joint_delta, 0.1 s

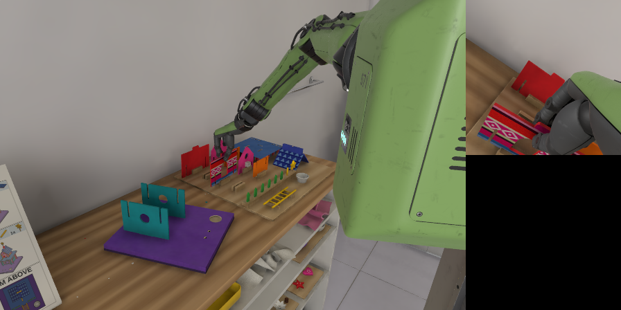R joints -56 95 69 2 120, 369 -681 986, 4 -2 -100, 86 -51 4, 0, tips 15 39 124, 24 53 126, 6 54 125, -10 41 57. Torso joints 846. Base. Camera 211 351 1439, 11 -91 -39, -99 -13 3

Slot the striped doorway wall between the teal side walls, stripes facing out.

R501498503496497500t501512496i498494498m500495498r500500499 T529 B500500500
